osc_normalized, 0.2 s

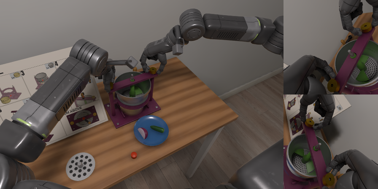R 533 -16 186, 0 -1 -100, 74 68 -1, 30, tips 15 24 124, 23 69 125, 6 69 125, -10 40 66, -21 39 59. L 537 162 186, 0 1 -100, -87 50 0, 29, tips 14 -25 124, 24 -69 125, 7 -69 126, -10 -40 65, -22 -39 59. Base. Camera 73 301 666, 57 -34 -75, -48 -87 2

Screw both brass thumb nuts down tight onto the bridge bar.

[0.000, 0.000, 0.000, 0.001, 0.007, 0.520, 0.39, 0.000, 0.000, 0.000, 0.000, 0.000, 0.000, 0.000, 0.000, 0.000, 0.000, 0.000, 0.000, 0.000, 0.000, 0.000, 0.000, 0.000, 0.000, -0.001, 0.003, 0.517, 0.41, 0.000, 0.000, 0.000, 0.000, 0.000, 0.000, 0.000, 0.000, 0.000, 0.001, -0.007, 0.006, 0.000, 0.000, 0.000, 0.000, 0.000, 0.000]
